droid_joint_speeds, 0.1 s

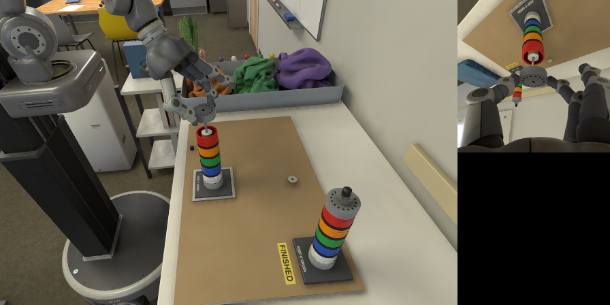R joints -24 6 -51 137 15 10 -100, 491 -217 292, 44 -25 -86, 56 82 5, 51, tips 0 -39 176, 30 95 177, 0 35 178, -30 105 172. Torso joints 844. Base. Camera 520 -766 626, 4 75 -67, 99 -10 -5

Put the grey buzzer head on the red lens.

[0.34, 0.04, 0.32, 0.01, 0.29, -0.07, -0.26, 0.76, 0.000, 0.000, 0.000, 0.000, 0.000, 0.000, 0.000, 0.000, 0.000, 0.000, 0.000, 0.000, 0.000, 0.000, 0.000, 0.00]
